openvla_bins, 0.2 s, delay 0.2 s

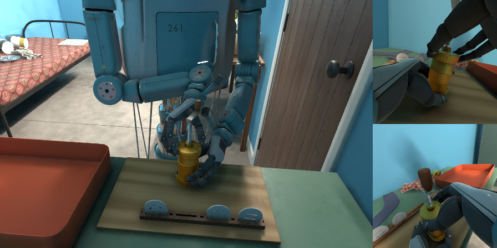R 5 58 645, 26 91 -31, -92 15 -35, 57, tips 15 11 124, 21 83 125, 4 83 125. L 5 133 689, -80 60 -3, -26 -31 91, 54, tips 17 -14 124, 21 -82 125, 4 -85 126. Base. Camera 490, 3 -86 -51

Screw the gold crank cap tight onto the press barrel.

128 128 127 129 110 118 156 127 122 128 128 132 128 128 130 128 128 128 128 128 128 128 104 128 128 128 128 128 128 128 128 128 128 128 128
